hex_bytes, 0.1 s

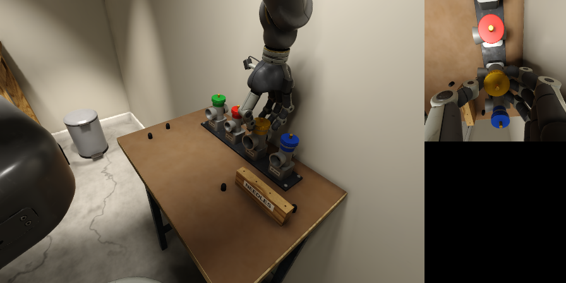R 150 322 520, 0 100 5, 88 -2 48, 47, tips 0 -34 176, 30 31 178, 0 37 179, -30 31 178. Camera 458, 2 61 79, 100 -3 0

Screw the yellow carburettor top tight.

80F7FF8017DF7F4AE5C938008008008008008008008008008007F27FF
